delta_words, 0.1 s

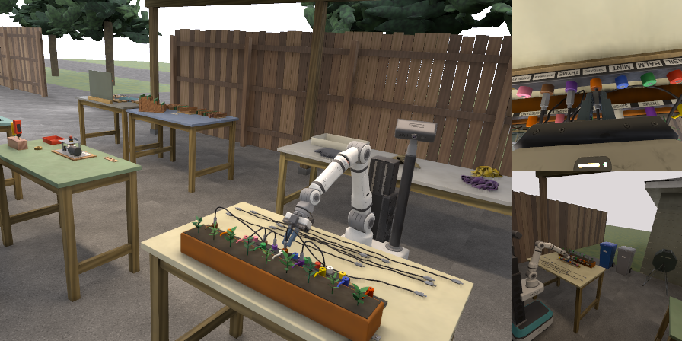R 174 739 1428, -43 75 -51, 76 0 -65, 14. Base. Camera 816, 2 29 96, 100 -6 0

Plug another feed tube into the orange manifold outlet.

R down 13 tipaway 1 tipright 1 close 14
